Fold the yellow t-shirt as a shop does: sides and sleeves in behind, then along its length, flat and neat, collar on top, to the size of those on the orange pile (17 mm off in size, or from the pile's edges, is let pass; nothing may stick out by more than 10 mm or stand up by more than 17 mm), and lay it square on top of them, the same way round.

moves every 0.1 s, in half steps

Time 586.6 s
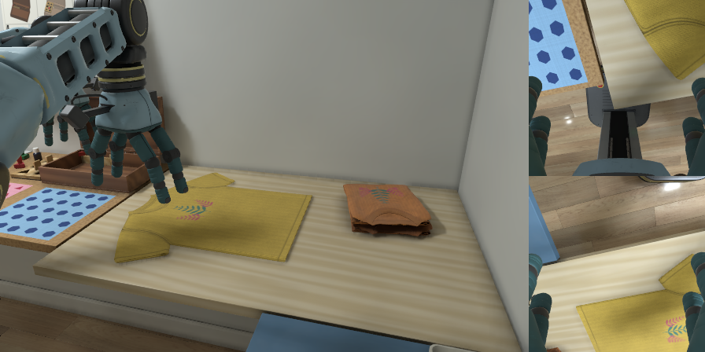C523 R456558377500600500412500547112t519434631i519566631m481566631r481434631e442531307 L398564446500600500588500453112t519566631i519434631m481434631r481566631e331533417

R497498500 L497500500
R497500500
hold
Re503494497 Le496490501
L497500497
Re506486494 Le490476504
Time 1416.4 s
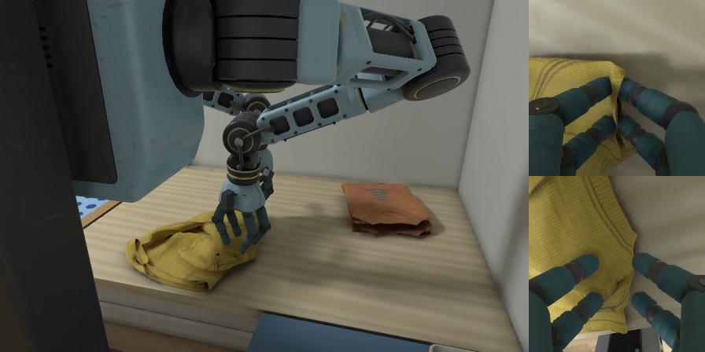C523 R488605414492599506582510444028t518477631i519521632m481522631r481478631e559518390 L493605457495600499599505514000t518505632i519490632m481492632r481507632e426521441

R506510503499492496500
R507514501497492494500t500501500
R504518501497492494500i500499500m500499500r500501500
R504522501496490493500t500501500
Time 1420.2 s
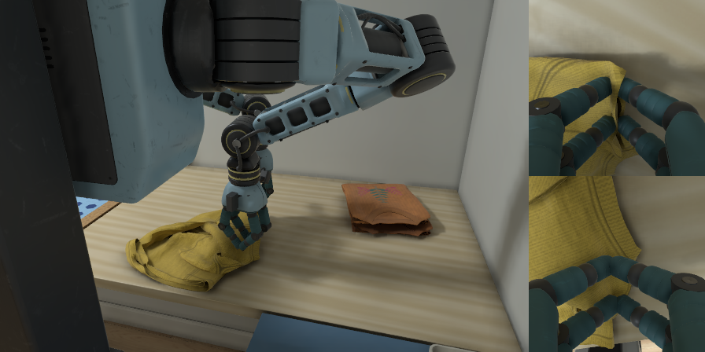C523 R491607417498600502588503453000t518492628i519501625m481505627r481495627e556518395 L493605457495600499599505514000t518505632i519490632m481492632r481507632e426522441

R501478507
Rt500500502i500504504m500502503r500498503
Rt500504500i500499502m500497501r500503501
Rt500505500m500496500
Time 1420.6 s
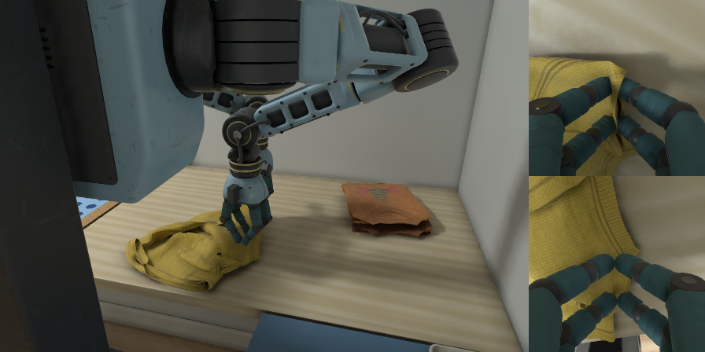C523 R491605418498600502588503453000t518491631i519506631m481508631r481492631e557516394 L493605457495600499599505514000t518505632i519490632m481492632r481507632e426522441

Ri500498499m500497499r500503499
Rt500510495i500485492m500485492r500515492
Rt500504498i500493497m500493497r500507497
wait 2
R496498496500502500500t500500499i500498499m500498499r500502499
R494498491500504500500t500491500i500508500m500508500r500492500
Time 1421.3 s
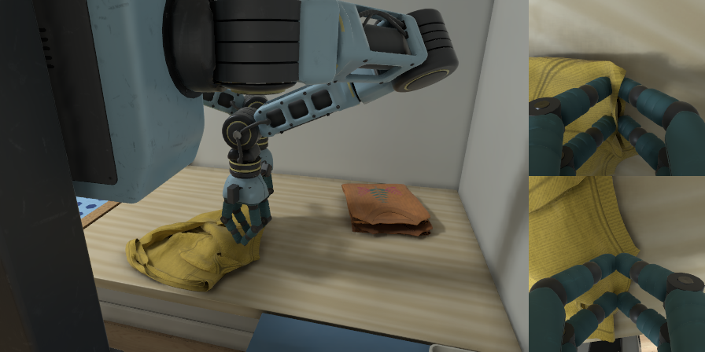C523 R491605418498600501588503453000t518493631i519506631m481506631r481494631e557516394 L493605457495600499599505514000t518505632i519490632m481492632r481507632e426522441

R492498486500508500500t500485500i500517500m500516500r500484500
R489498483500512500500t500486500i500517500m500516500r500484500
R486498480500516500500
R485496476500518500500i500505500m500505500r500495500
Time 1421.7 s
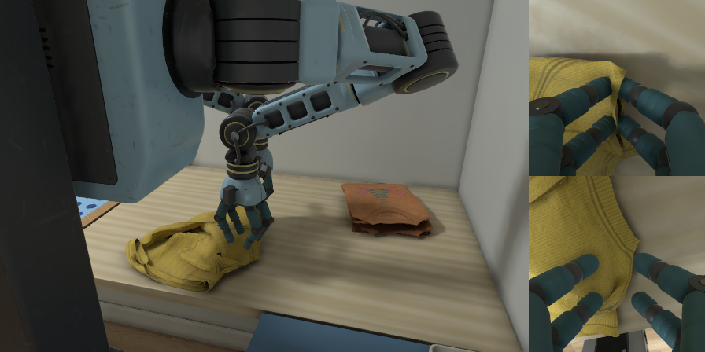C523 R490605416498600502585503447028t518478631i519521631m481522631r481479631e556517394 L493605457495600499599505514000t518505632i519490632m481492632r481507632e426522441

R485496473501518501500
R485496473501518501500
R485498473500518500500
R486498477500516500500
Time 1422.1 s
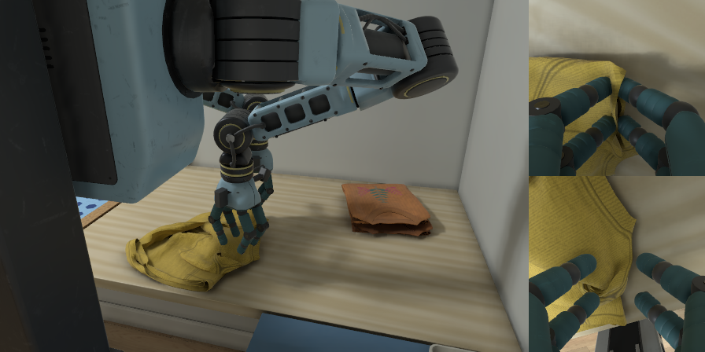C523 R487604411497600502578504438030t518477631i519523631m481523631r481477631e557519394 L493605457495600499599505514000t518505632i519490632m481492632r481507632e426522441

R487498481500512500500
R489498486500510500500
hold
hold
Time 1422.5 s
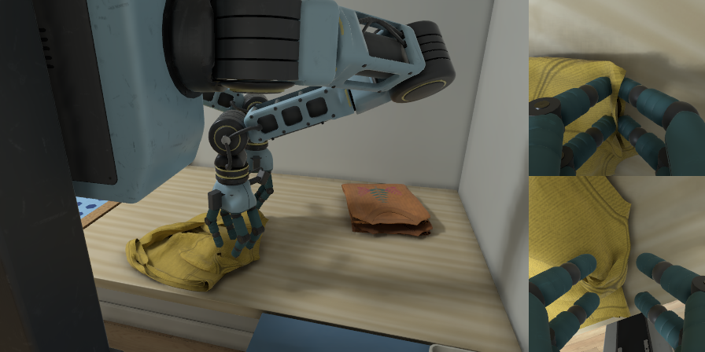C523 R486604409498600503574504433030t518477631i519523631m481523631r481477631e556520394 L493605457495600499599505514000t518505632i519490632m481492632r481507632e426522441

R497498497
hold
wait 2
B506498500
B517493500
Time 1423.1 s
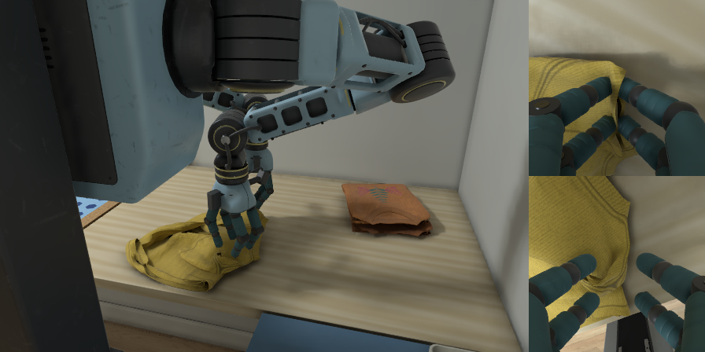C523 R486604409498600502574503433030t518477631i519523631m481523631r481477631e556520395 L493605457495600499599505514000t518505632i519490632m481492632r481507632e426522442

B530488500
B538485500
B540485500
B534487500
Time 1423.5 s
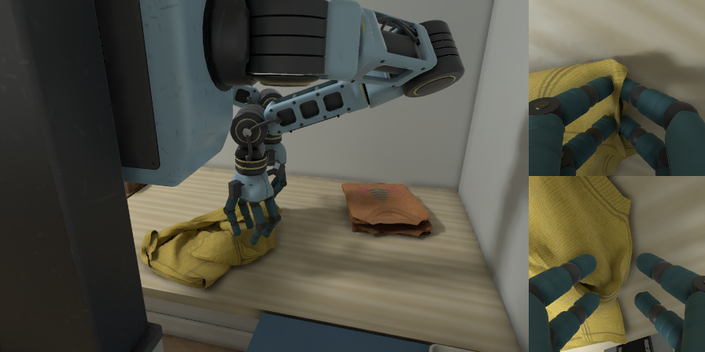C523 R494604419498600502574503433030t518477631i519523631m481523631r481477631e565520407 L501605468495600499599505514000t518505632i519490632m481492632r481507632e436522453

B522491500
hold
hold
hold
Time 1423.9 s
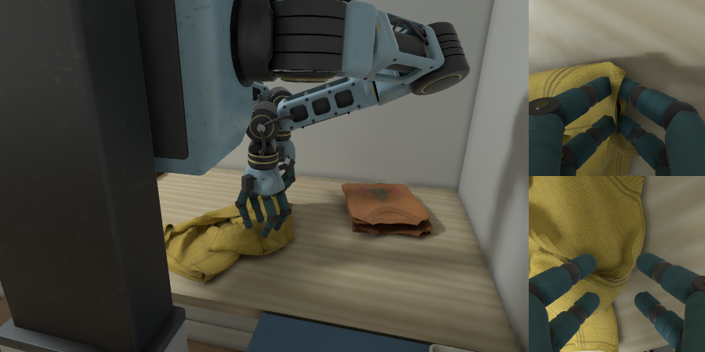C523 R499604426497600502574504433030t518477631i519523631m481523631r481477631e569520412 L506605474495600499599505514000t518505632i519490632m481492632r481507632e439521459

hold
hold
hold
R499500499
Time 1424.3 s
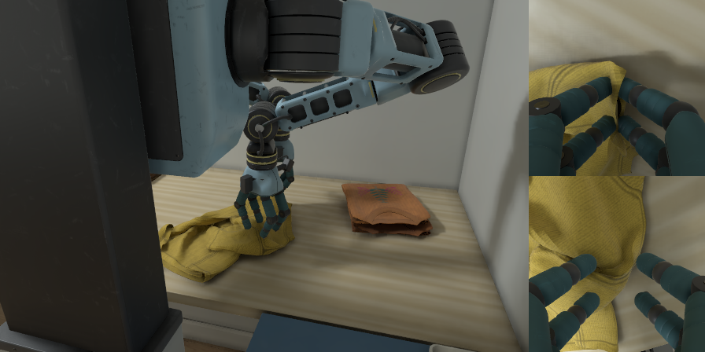C523 R498604426498600502574503433030t518477631i519523631m481523631r481477631e569520411 L506605474495600499599505514000t518505632i519490632m481492632r481507632e439522458

hold
hold
hold
hold
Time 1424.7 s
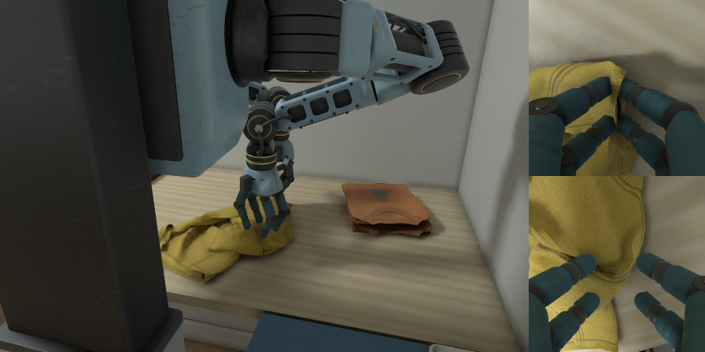C523 R498604426498600503574503433030t518477631i519523631m481523631r481477631e569520411 L506605474495600499599505514000t518505632i519490632m481492632r481507632e439522458

hold
hold
hold
hold
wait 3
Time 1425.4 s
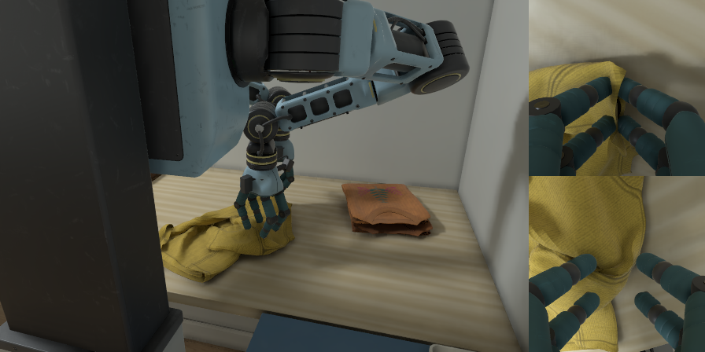C523 R498604426498600502574503433030t518477631i519523631m481523631r481477631e569520411 L506605474495600499599505514000t518505632i519490632m481492632r481507632e439522458

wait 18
R501500499500502500500
R506502500
R510504502500504500500
R514506503500506500500
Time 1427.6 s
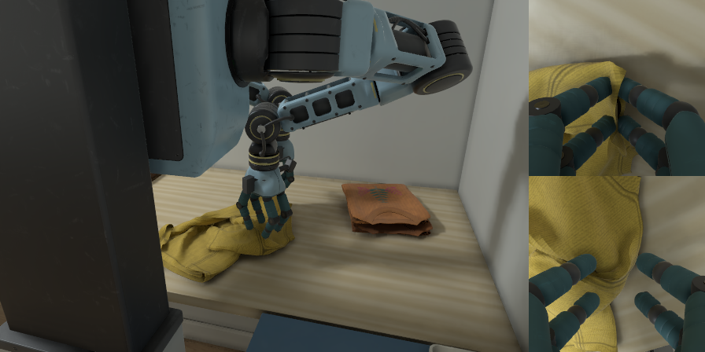C523 R500604426497600502573504432030t518477631i519523631m481523631r481477631e570520410 L506605474495600499599505514000t518505632i519490632m481492632r481507632e439522458

R517510503500508500500
R517512503500508500500
R517516503500508500500
R514518503501510499500
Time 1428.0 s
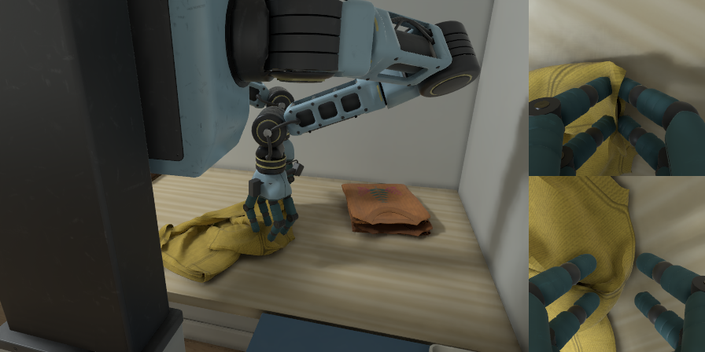C523 R503607427497600502570504428030t518477631i519523631m481523631r481477631e571520408 L506605474495600499599505514000t518505632i519490632m481492632r481507632e439522458

R513520502501510499500
R508522500499510499500
R506526500499508499500
R503526500499508499500
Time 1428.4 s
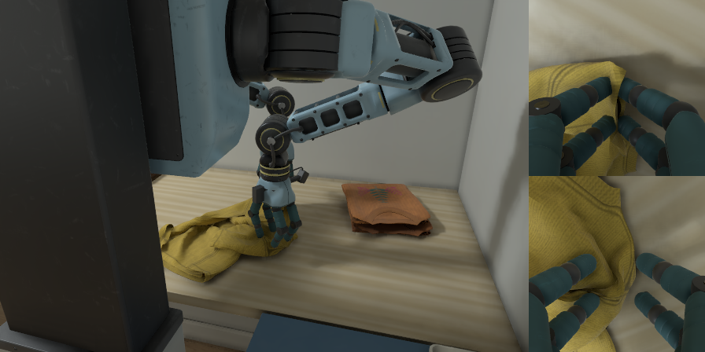C523 R505610427498600502566503425030t518477631i519523631m481523631r481477631e572522407 L506605474495600499599505514000t518505632i519490632m481492632r481507632e439522458

R500526500
R499524499
R499520499
R499516499
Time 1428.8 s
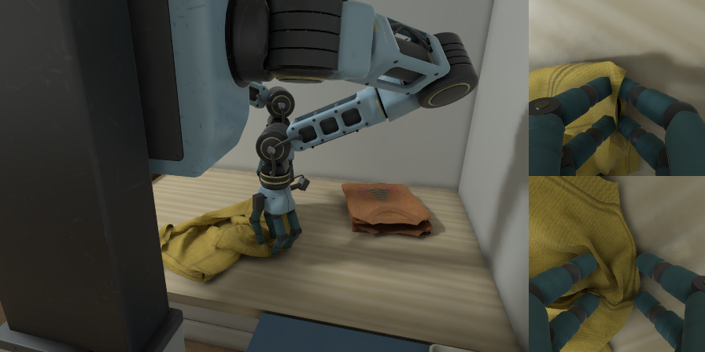C523 R505615427498600502564503423030t518477631i519523631m481523631r481477631e571525407 L506605474495600499599505514000t518505632i519490632m481492632r481507632e439522458

R499514499
R497512500
Rt501500500
R499504499
R499504499
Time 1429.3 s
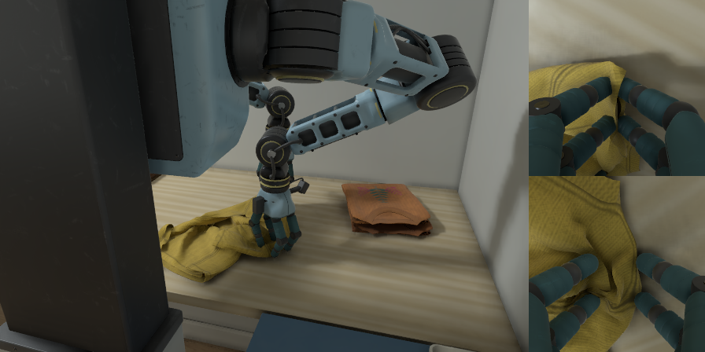C523 R505616427498600502564503423029t519478630i519523631m481523631r481477631e571526407 L506605474495600499599505514000t518505632i519490632m481492632r481507632e439522458

Rt500498501r500499500
hold
hold
Rt500497501
hold
hold
hold
Rt500497502
Rt500496502
Rr500499501
hold
Rt500496501
Rr500499500
hold
hold
Rr500498500
hold
Rt500496500
hold
hold
hold
Rr500499501
hold
hold
hold
hold
Rt500498501r500499500
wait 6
Rt499499502
hold
hold
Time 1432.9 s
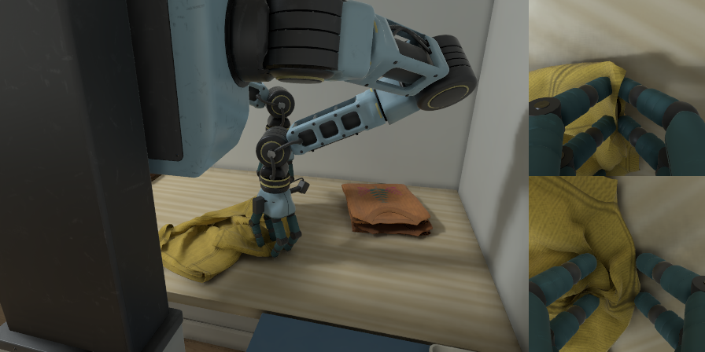C523 R505616427498600503564503423030t518477632i519523631m481523631r481477631e571526407 L506605474495600499599505514000t518505632i519490632m481492632r481507632e439522458

hold
Rt500498500
hold
hold
hold
Rr500500501
hold
Rt501498500
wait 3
Rr500499500
hold
Rt500504500i500495500m500495500r500506500
R497502500t500505500
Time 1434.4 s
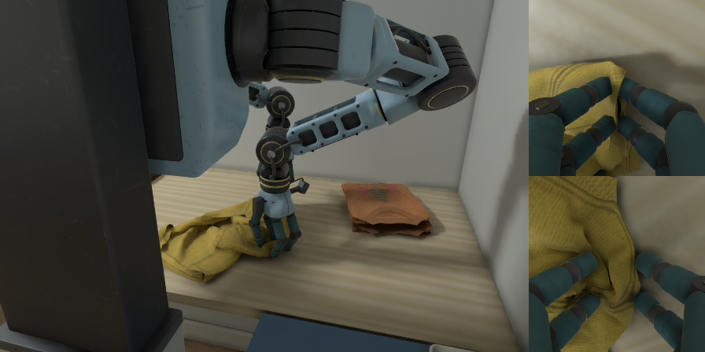C523 R505617427498600502564503423029t519477631i519522631m481522631r481478631e571526407 L506605474495600499599505514000t518505632i519490632m481492632r481507632e439522458

Ri500495500m500495500
R497500500t500505500i500495500m500494500r500506500
R497502500t500505500i500495500m500495500r500506500
R496502501i500495500m500494500r500506500
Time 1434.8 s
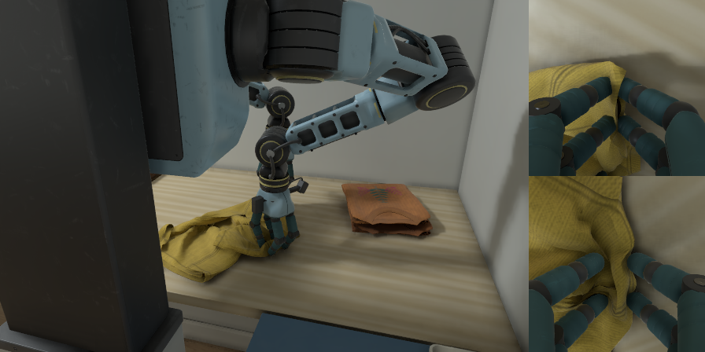C523 R505616428498600502564503423016t519483631i519515631m481515631r481485632e570526407 L506605474495600499599505514000t518505632i519490632m481492632r481507632e439522458

R497502503t500505500i500495500m500494500r500506500
R497502503t500505500i500495500m500494500r500506500
R496502501i500495500m500494500r500506500
R496502501t500505500i500494499m500494499r500506499
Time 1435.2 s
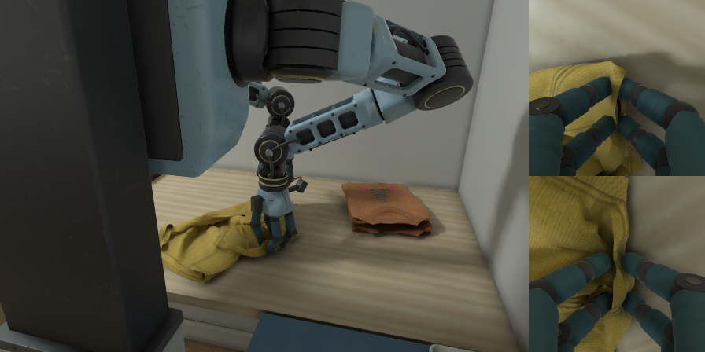C523 R504616428498600502564503423006t519488631i519510631m481510632r481491632e570526408 L506605474495600499599505514000t518505632i519490632m481492632r481507632e439522458

Rt500505500i500494499m500493499r500507499
R497502500t500505500i500494500m500493499r500507499
R497502500t500505500m500497499r500502499
Rt500501499i500493499
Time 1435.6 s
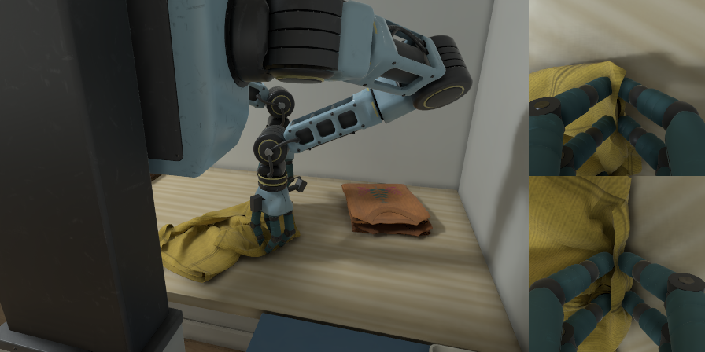C523 R504616429498600502564503423001t519491632i519508633m481510633r481491633e570526409 L506605474495600499599505514000t518505632i519490632m481492632r481507632e439522458

Rt499505498i500493497m500491497r500509497
Rt499516492i500475486m500474486r500526486
Rt500526484i500463471m500461471r500539471
Rt500531479i500457462m500455462r500545462
R499502499i500458463
R499498499
R499494499
R497486500
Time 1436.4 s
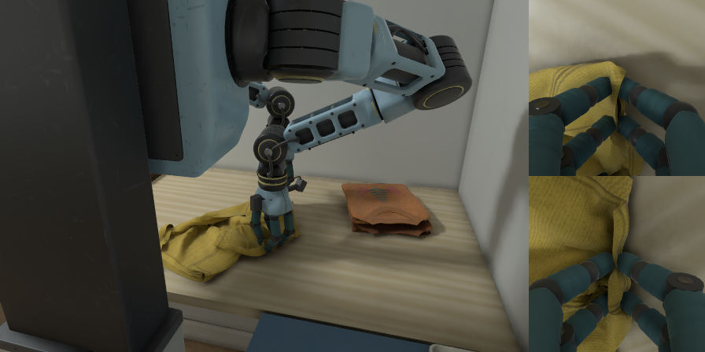C523 R504616429498600502564503423000t519491631i519506632m481509632r481492632e570526409 L506605474495600499599505514000t518505632i519490632m481492632r481507632e439522458

R499476501
R500470503e506478500
R501466504
R503464506
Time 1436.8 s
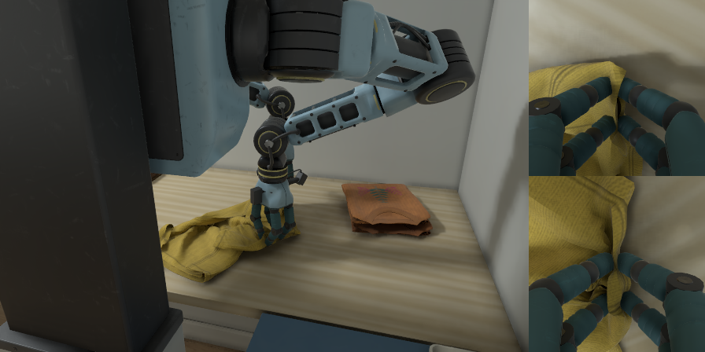C523 R504612429498600502564503423000t519491631i519506632m481509632r481492632e570523408 L506605474495600499599505514000t518505632i519490632m481492632r481507632e439521458

R503462509
R504464510
R503470509
hold
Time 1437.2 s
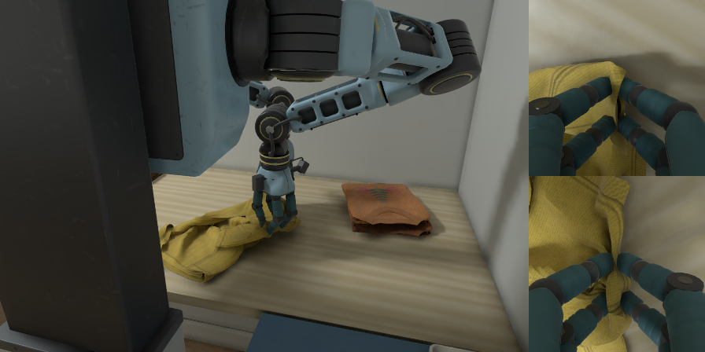C523 R505606431498600502564503423000t519491631i519506632m481509632r481492632e572519407 L506605474495600499599505514000t518505632i519490632m481492632r481507632e439521458

hold
R499498499
hold
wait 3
R501494504500496500500 L489494503500496500500
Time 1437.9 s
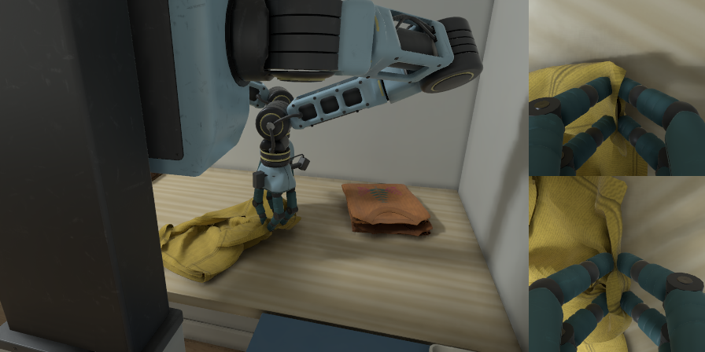C523 R505605431498600502564502423000t519491631i519506632m481509632r481492632e572519407 L506605474495600499599505514000t518505632i519490632m481492632r481507632e439521458

R504488510500490500500 L482488507501490499500
R507482516500486500500 L476484512501486499500
R508482517500484500500 L474482514500484497500
R508480520501482499500 L472482514500484497500
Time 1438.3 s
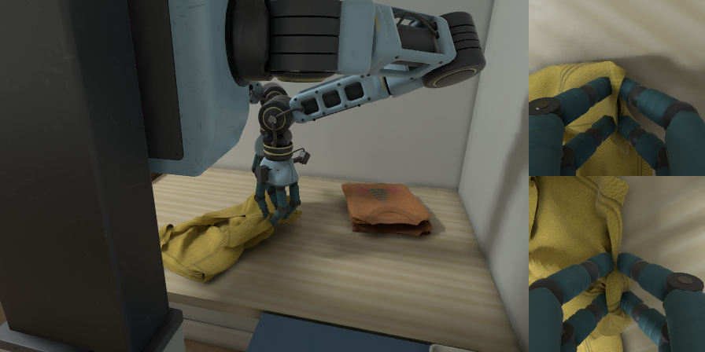C523 R507602434498600502569503428000t519491631i519506632m481509632r481492632e573517407 L503603476496600499598504521000t518505632i519490632m481492632r481507632e435519461

R508480520500482497500 L470482515500484497500
R510478521500480497500 L469480517501482499500m500542464
R510478524499478499500 L466480517501480499500
R511476526500476500500 L463478519501478499500
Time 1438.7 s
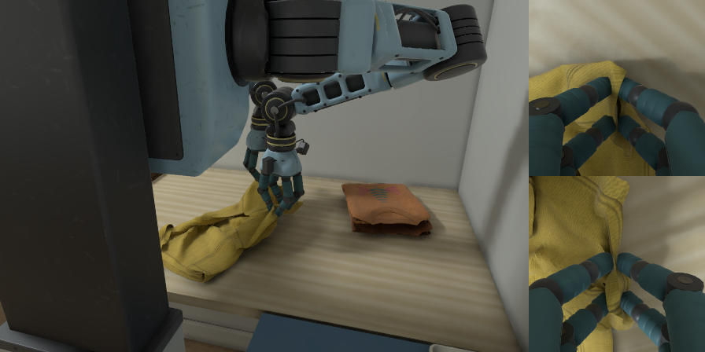C523 R509598438499600501578502438000t519491631i519506632m481509632r481492632e573514407 L497599479497600500595503532000t518505632i519490632m481493632r481507632e430516465

R510474527500474500500 L460476519500476497500
R510472530500470497500 L457474519500474497500
R508470534500468497500 L455472519500470497500
R508470537499466499500 L452472519500468497500
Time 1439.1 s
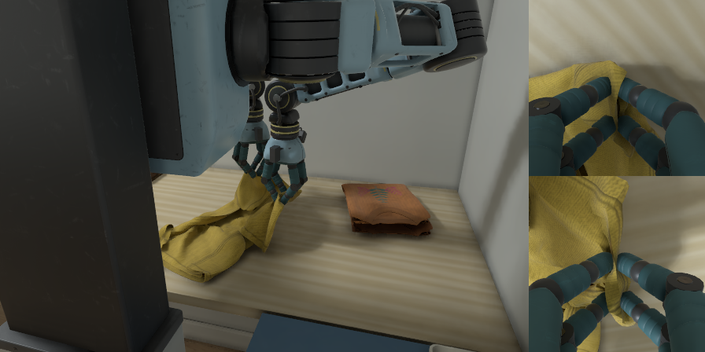C523 R511594443499600501587501451000t519491631i519506632m481509632r481492632e573511407 L491595483499600500589501545000t518505632i519490632m481493632r481507632e422513468

R508470537499464499500 L450470521500468497500
R510470538499462499500 L447470518501466499500r500458463
R505468540501460499500 L447466518500464500500
R502466542501460499500e489474517 L445466515500462500500
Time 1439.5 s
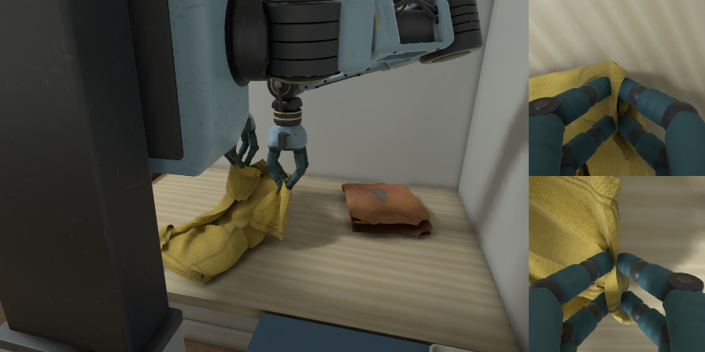C523 R513589450500600500596500471000t520491631i519506632m481509632r481492632e572509409 L483590486501600500578499562000t518504632i519490632m481493632r481507632e412508471

R497466542501458499500 L443462516500460500500
R491466545500456500500 L442464515499460501500
R485468545500454500500 L443464516499460501500
R484470547500454500500 L448470515499460501500
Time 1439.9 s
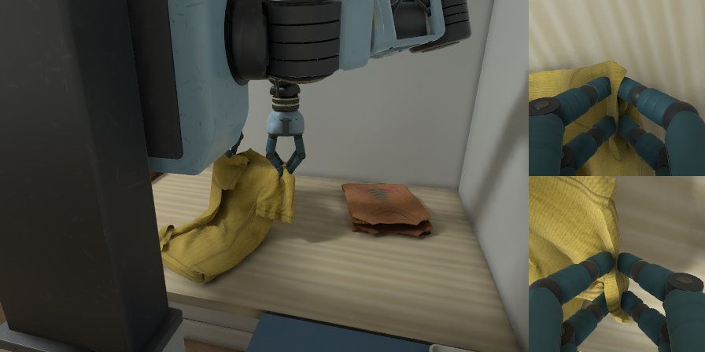C523 R512584458500600500600500497000t520491631i519506632m481508632r481492632e569505413 L473584490500600500561500579000t519504631i519490632m481494631r481506632e403503471

R484474549500456500500 L450476515500460500500
R487480552501456499500 L453486515500458500500r500459464
R488488554501456499500 L456496518501460501500
R491500556501458499500 L460506522501460501500
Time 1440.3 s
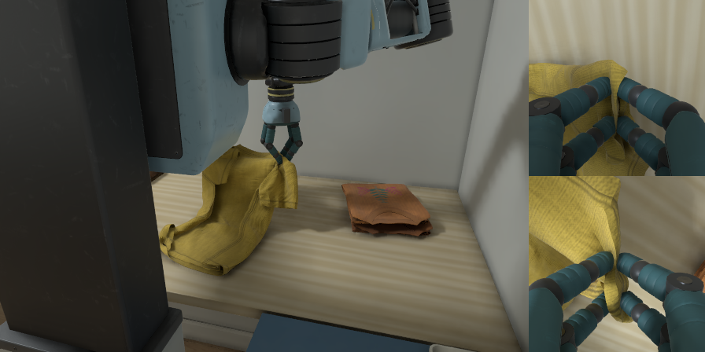C523 R510580467501600500597499523000t520491631i519506632m481508632r481492632e565504418 L466581493501600500540499592000t519504631i519490632m481494631r481505631e396501471

R494508559501458499500 L464514527503462500500
R495518561503460497500 L470520529503464500500
R498524561503462497500 L476522532503466500500
R501528558503464497500t498530480 L481526532503468500500
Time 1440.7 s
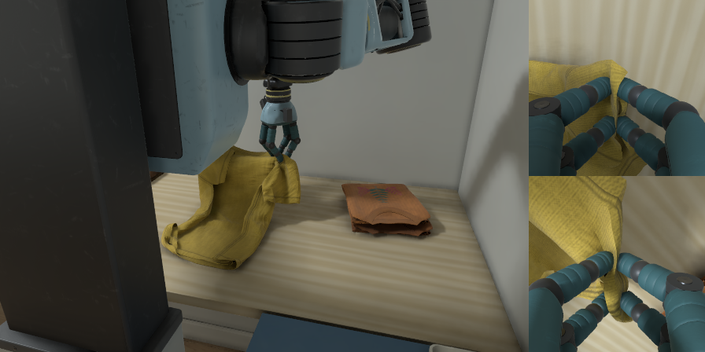C523 R509583479502600500587498548000t520492631i519506632m481508632r481492632e559506424 L460585499500600502516498599000t518504631i519490632m481494631r481505631e393502471

R504530555504466499500 L487526530503470500500
R507532550504472499500 L493528530503474500500
R511532545504476499500 L498530530503480500500
R512534541503482497500 L503532531503484500500
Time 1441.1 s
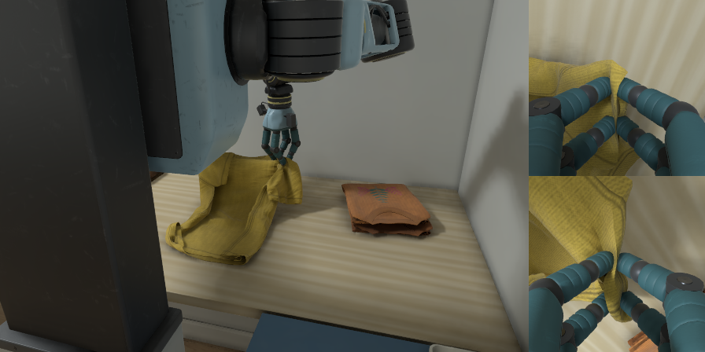C523 R510589488503600502578497562000t520492631i519506632m481508632r481492632e553510428 L459590505500600503502497600000t518504631i519490632m481494631r481505631e394505471

R512536538503484497500 L503536531503488500500r500460465
R510540535503488497500 L504536533503490500500
R508540531501488499500 L504538530503490500500
R508540528503490500500 L507536530503492500500
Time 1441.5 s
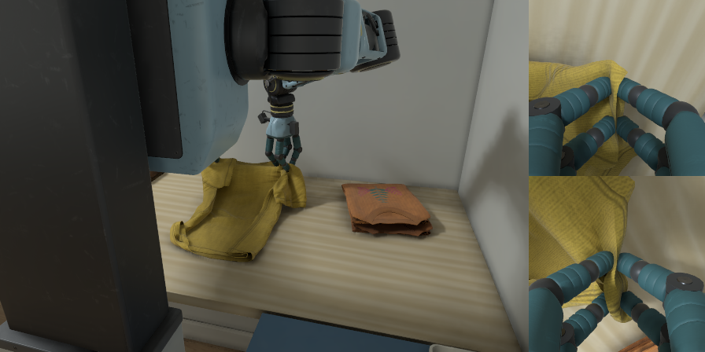C523 R512596495503600502573496568000t520492631i519506632m481508632r481492632e549515431 L460597510500600504495496600000t518504631i519490632m481494631r481505631e399510472

R508538526503490500500 L505536528503492500500
R508538526503490500500 L505534528503492500500
R507534524501492499500 L505530526503492500500
R504524516501494499500 L504520516
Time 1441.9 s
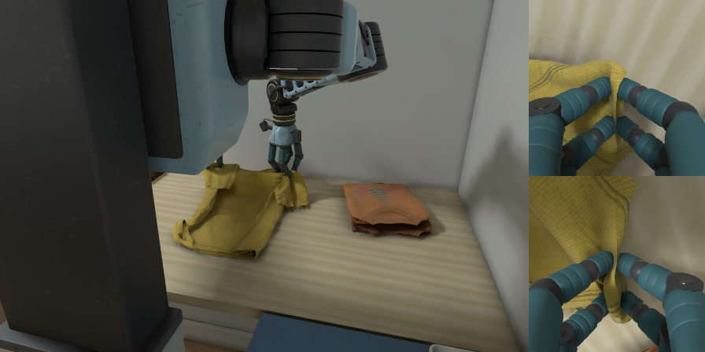C523 R513602499503600503570495572000t520492631i519506632m481508632r481492632e544519433 L461602515499600504491496600000t518504631i519490632m481494631r481505631e404515471

hold
L500502500
hold
hold
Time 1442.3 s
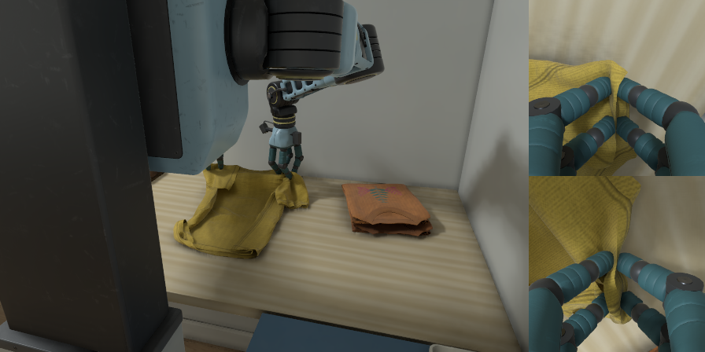C523 R514603500504600504569495573000t520492631i519506632m481508632r481492632e543520433 L461604516499600505491495599000t518504631i519490632m481494631r481505631e406517471

hold
hold
L500498497
R501496496
